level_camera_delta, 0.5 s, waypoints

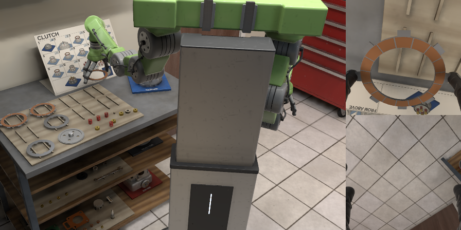R 482 890 1405, 0 100 0, -100 0 6, 126, tips 18 -74 147, 18 74 147, -18 74 147, -18 -74 147. L -329 869 1638, 0 100 1, -63 0 -78, 126, tips 18 98 131, 18 -104 128, -18 -66 146, -18 66 146. Base. Camera 976, 2 55 83, 100 -3 0

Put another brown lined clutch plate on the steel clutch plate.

R501500500500500500500 L607462550499494500500t500500500i500499498m500514503r500485503 B500500500
